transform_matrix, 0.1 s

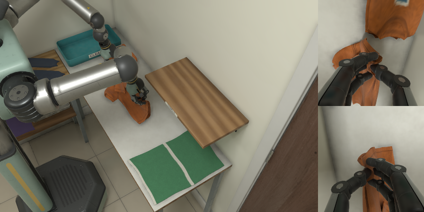R 571 -115 900, 23 -16 -96, -97 -2 -23, 0, tips 0 -8 144, 23 0 144, 0 10 148, -23 -2 145. L 565 185 911, 22 0 -97, 97 2 22, 2, tips 0 7 144, 23 4 144, 0 -13 147, -23 -2 145. Base. Camera 105 -1028 2130, 33 53 -78, 85 -52 1
right matrix: -0.013 -0.974 0.228 0.571 -0.987 -0.024 -0.159 -0.115 0.160 -0.227 -0.961 0.900; gripper: 0.000; thumb: 0.000 -0.008 0.144; index: 0.023 0.000 0.144; middle: 0.000 0.010 0.148; ring: -0.023 -0.002 0.145
left matrix: -0.018 0.975 0.223 0.565 1.000 0.019 -0.001 0.185 -0.005 0.223 -0.975 0.911; gripper: 0.002; thumb: 0.000 0.007 0.144; index: 0.023 0.004 0.144; middle: 0.000 -0.013 0.147; ring: -0.023 -0.002 0.145
base: 0.000 0.000 0.000

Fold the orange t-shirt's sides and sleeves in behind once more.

right matrix: -0.014 -0.971 0.238 0.570 -0.987 -0.024 -0.156 -0.115 0.157 -0.238 -0.959 0.903; thumb: 0.000 0.001 0.139; index: 0.023 -0.001 0.144; middle: 0.000 0.001 0.144; ring: -0.023 -0.004 0.144
left matrix: -0.018 0.970 0.241 0.566 1.000 0.020 -0.003 0.184 -0.008 0.241 -0.971 0.920; gripper: 0.000; thumb: 0.000 -0.002 0.140; index: 0.023 0.005 0.144; middle: 0.000 -0.006 0.144; ring: -0.023 0.001 0.144
